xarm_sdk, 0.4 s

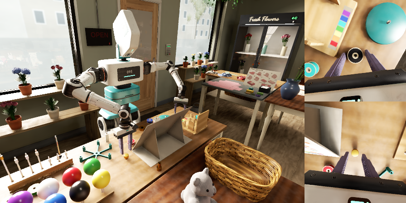R 473 -260 67, 0 0 -100, -1 -100 0, 48. L 317 446 17, 12 -18 -98, -83 -55 0, 71. Base. Camera 1174 -702 733, -68 63 -38, 67 74 3
right.set_servo_cartesian([472.7, -259.8, 67.0, -180.0, -0.3, -0.4])
right.set_gripper_position(316)
left.set_servo_cartesian([317.3, 445.9, 17.4, -179.9, -12.5, -56.4])
left.set_gripper_position(473)
base.move(0.0, 0.0, 0.0)

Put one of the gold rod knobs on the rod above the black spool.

right.set_servo_cartesian([472.4, -260.0, 66.8, -180.0, -0.3, -0.4])
left.set_servo_cartesian([318.7, 444.4, 22.3, -179.8, -12.5, -56.1])
left.set_gripper_position(312)
